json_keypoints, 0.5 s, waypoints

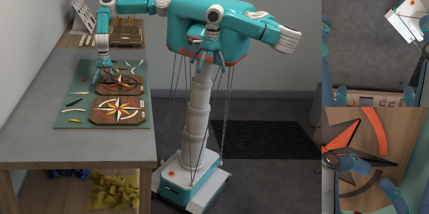R 414 -386 51, -1 5 -100, 6 -100 -5, 20, tips 0 -16 111, 95 0 109, 0 17 112, -94 0 110. L 405 207 292, 0 0 -100, 0 -100 0, 126, tips 0 73 123, 73 0 123, 0 -73 123, -73 0 123. Base. Camera 1548 732 793, -73 -47 -50, -57 82 5
{"right": {"points": [414.5, -391.3, 171.0, 412.7, -365.9, 52.0, 414.9, -405.4, 50.2], "thumb": [0.0, -16.3, 111.1], "index": [95.4, 0.0, 109.3], "middle": [0.0, 16.6, 111.8], "ring": [-94.3, 0.0, 110.3]}, "left": {"points": [405.0, 207.2, 412.4, 404.8, 134.1, 292.4, 404.8, 280.2, 292.3], "thumb": [0.0, 72.7, 123.1], "index": [72.8, 0.0, 123.1], "middle": [0.0, -72.8, 123.1], "ring": [-72.8, 0.0, 123.1]}, "base": [0.0, 0.0, 0.000]}

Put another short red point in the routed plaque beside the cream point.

{"right": {"points": [436.6, -507.4, 162.7, 429.0, -487.9, 42.9, 445.9, -523.7, 42.5], "thumb": [0.0, -16.4, 110.9], "index": [96.5, 0.0, 108.5], "middle": [0.0, 16.6, 110.8], "ring": [-96.8, 0.0, 108.4]}, "left": {"points": [404.5, 207.1, 412.6, 404.4, 134.0, 292.6, 404.4, 280.1, 292.6]}, "base": [0.1, 0.0, 0.000]}
